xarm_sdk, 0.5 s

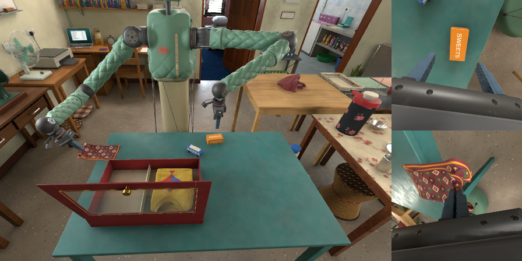R 697 -509 31, 0 56 -83, -9 -83 -56, 3. L 624 285 161, 0 0 -100, -100 0 0, 80. Base. Camera 1502 96 813, -77 6 -63, 5 100 3
right.set_servo_cartesian([696.5, -509.3, 31.3, -146.2, 2.8, -4.5])
right.set_gripper_position(21)
left.set_servo_cartesian([624.0, 284.9, 160.6, -179.8, 0.0, -90.1])
left.set_gripper_position(620)
base.move(0.0, 0.0, 0.0)

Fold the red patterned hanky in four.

right.set_servo_cartesian([697.2, -512.3, 53.7, -155.8, 1.8, -3.7])
right.set_gripper_position(45)
left.set_servo_cartesian([624.0, 284.5, 160.7, -179.8, -0.1, -90.1])
